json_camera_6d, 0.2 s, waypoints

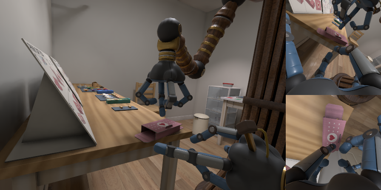R 71 61 496, -7 99 8, 11 8 -99, 15, tips 0 0 179, 35 0 133, 0 35 132, -34 0 132. L 146 144 385, -54 -1 84, 18 -98 11, 13, tips 0 16 179, 146 0 157, 0 -17 179, -146 0 157. Camera 211, 7 -99 -15
{"right": {"position": [0.071, 0.061, 0.496], "rotation": [0.992, 0.061, 0.113, 0.108, 0.083, -0.991], "gripper": 0.015, "thumb": [0.000, 0.000, 0.179], "index": [0.035, 0.000, 0.133], "middle": [0.000, 0.035, 0.132], "ring": [-0.034, 0.000, 0.132]}, "left": {"position": [0.146, 0.144, 0.385], "rotation": [-0.824, -0.213, -0.525, 0.183, -0.977, 0.108], "gripper": 0.013, "thumb": [0.000, 0.016, 0.179], "index": [0.146, 0.000, 0.157], "middle": [0.000, -0.017, 0.179], "ring": [-0.146, 0.000, 0.157]}}

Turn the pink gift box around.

{"right": {"position": [0.082, 0.055, 0.504], "rotation": [0.998, 0.070, -0.004, -0.014, 0.151, -0.988], "gripper": 0.015, "thumb": [0.000, -0.001, 0.179], "index": [0.035, -0.001, 0.133], "middle": [0.000, 0.035, 0.132], "ring": [-0.034, 0.000, 0.132]}, "left": {"position": [0.149, 0.155, 0.381], "rotation": [-0.877, 0.009, -0.480, 0.045, -0.994, -0.103], "gripper": 0.000, "thumb": [0.000, 0.008, 0.176], "index": [0.144, 0.000, 0.159], "middle": [0.000, -0.007, 0.175], "ring": [-0.145, 0.000, 0.159]}}
